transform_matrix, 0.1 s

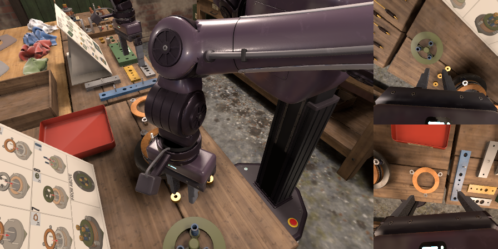R 427 -334 202, 0 0 -100, 19 -98 0, 110. L 488 198 146, 0 0 -100, 53 -85 0, 31. Base. Camera 574 424 537, -30 -68 -66, -90 44 -5
right matrix: 0.982 0.188 -0.001 0.427 0.188 -0.982 0.004 -0.334 0.000 -0.004 -1.000 0.202; gripper: 0.110
left matrix: 0.846 0.533 0.001 0.488 0.533 -0.846 0.003 0.198 0.002 -0.002 -1.000 0.146; gripper: 0.031
base: 0.000 0.000 0.000

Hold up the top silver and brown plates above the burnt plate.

right matrix: 0.982 0.188 -0.001 0.427 0.188 -0.982 0.006 -0.335 0.000 -0.006 -1.000 0.202
left matrix: 0.947 0.320 -0.001 0.480 0.320 -0.947 0.003 0.148 0.000 -0.003 -1.000 0.147
